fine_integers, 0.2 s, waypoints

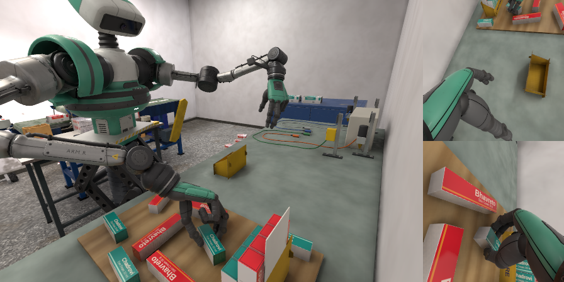R 473 -354 31, 34 -37 -86, 73 68 0, 24, tips 15 28 124, 23 67 125, 6 67 125, -10 40 61, -21 40 56. L 574 102 195, -29 20 -94, -33 90 29, 96, tips 15 12 123, 24 -106 124, 6 -107 125, -10 -40 66, -21 -39 59. Base. Camera 590 -684 376, -27 90 -33, 96 27 -5
47344,-35371,3123,10609,24190,-2824,2360,1542,2824,12392,2337,6711,12503,612,6656,12497,-982,4020,6126,-2099,3984,5584,57434,10165,19484,5428,-28185,-3727,9600,1513,1225,12300,2364,-10583,12393,621,-10672,12515,-969,-4033,6585,-2112,-3941,5926,0,0,0

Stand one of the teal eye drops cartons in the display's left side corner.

47305,-34959,5084,10611,24185,-2824,882,1620,3785,12186,2268,6256,12410,598,6100,12322,-982,4020,5826,-2108,3985,5432,57429,10187,19487,5428,-28185,-3725,9600,1550,1153,12263,2318,-10609,12390,675,-10672,12478,-1035,-4031,6565,-2091,-3949,5921,-1,7,-1
